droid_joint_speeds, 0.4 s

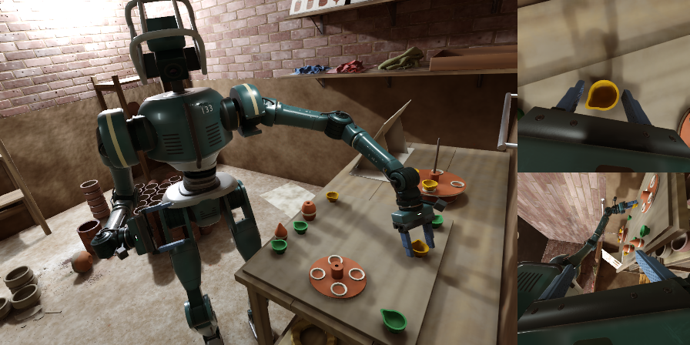R joints -33 8 17 125 -68 88 -16, 234 -128 184, 19 98 11, 35 4 -93, 110. L joints 54 62 -72 63 -97 48 -2, 545 517 41, 39 -1 -92, 0 -100 1, 68. Torso joints 411. Base. Camera 1008 -94 655, -86 28 -43, 37 92 -13

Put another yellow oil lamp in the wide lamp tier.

[0.00, 0.00, 0.00, 0.00, 0.00, 0.00, 0.00, 0.00, 0.00, 0.00, 0.00, 0.00, 0.00, 0.00, 0.01, 0.62, 0.000, 0.000, 0.000, 0.000]
